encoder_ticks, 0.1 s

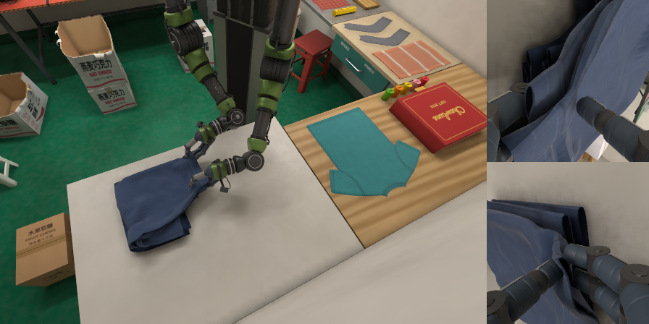R joints -71 9 51 -83 -99 -55, 394 37 61, 67 -32 -66, -54 40 -74, 0, tips 0 -10 146, 12 5 147, -12 6 147. L joints 14 -9 70 109 -63 61, 489 131 63, 54 -57 -62, 50 -37 78, 15, tips 0 16 146, 12 -16 147, -12 -17 147. Torso joints 758. Base. Camera 733 429 865, -46 -20 -87, -48 87 5
1243,2155,2633,1104,924,1427,0,0,-10,146,12,5,147,-12,6,147,2211,1947,2844,3286,1336,2740,15,0,16,146,12,-16,147,-12,-17,147,758,0,0,2048

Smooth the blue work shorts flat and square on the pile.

1242,2155,2633,1104,924,1427,0,0,22,125,12,-19,132,-12,-21,133,2203,1941,2877,3235,1373,2792,11,0,12,144,12,-12,146,-12,-13,146,758,0,0,2048
